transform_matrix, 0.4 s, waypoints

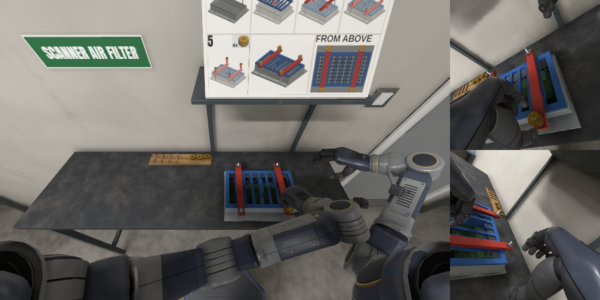R 453 -378 181, 21 31 -93, 53 76 38, 65, tips 15 7 124, 21 86 126, 4 87 125, -12 87 122, -28 89 109. L 335 -242 123, 0 0 -100, -96 -28 0, 24, tips 14 -19 124, 15 -74 126, 6 -43 74, -10 -40 66, -21 -40 59. Base. Head 0 49. Camera 111 -3 685, 66 0 -75, 0 -100 0
right matrix: -0.820 0.533 0.211 0.453 0.573 0.758 0.311 -0.378 0.006 0.376 -0.927 0.181; gripper: 0.065; thumb: 0.015 0.007 0.124; index: 0.021 0.086 0.126; middle: 0.004 0.087 0.125; ring: -0.012 0.087 0.122; little: -0.028 0.089 0.109
left matrix: 0.279 -0.960 -0.001 0.335 -0.960 -0.279 0.001 -0.242 -0.001 0.000 -1.000 0.123; gripper: 0.024; thumb: 0.014 -0.019 0.124; index: 0.015 -0.074 0.126; middle: 0.006 -0.043 0.074; ring: -0.010 -0.040 0.066; little: -0.021 -0.040 0.059
base: 0.000 0.000 0.000
head: 0.001 0.850

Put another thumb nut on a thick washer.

right gripper: 0.064; thumb: 0.015 0.006 0.124; ring: -0.013 0.087 0.122
left matrix: 0.165 -0.986 0.001 0.429 -0.986 -0.165 0.000 -0.116 0.000 -0.001 -1.000 0.137; thumb: 0.015 -0.019 0.124; ring: -0.010 -0.040 0.065; little: -0.022 -0.040 0.059
